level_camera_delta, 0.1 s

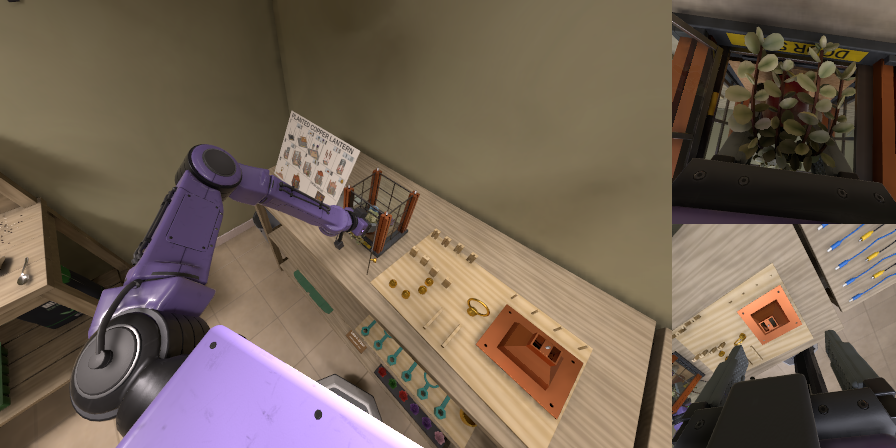R 612 293 82, 0 100 0, 32 0 -95, 94. L 124 617 529, 64 59 50, -60 -2 80, 56. Base. Head 26 50. Camera 694, 0 77 64, 100 0 0

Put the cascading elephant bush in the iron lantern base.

R500500500 L501504501498500502497 B500500500
